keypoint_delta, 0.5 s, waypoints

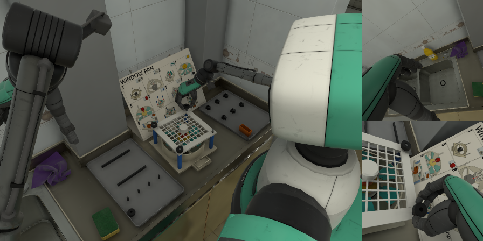R 28 803 951, 0 100 0, -100 0 -7, 21, tips 16 28 124, 24 64 125, 7 64 125, -10 43 56, -22 42 51. L -229 332 339, 0 100 0, 87 0 -49, 96, tips 15 12 123, 21 -106 124, 4 -106 125, -13 -107 122, -28 -104 102. Base. Camera 1719, 0 69 73, 100 -1 0

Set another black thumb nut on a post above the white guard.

R500506500485501497516501503t500514496i499493498m499494498r500499500l501500501 L500500500 B500500500
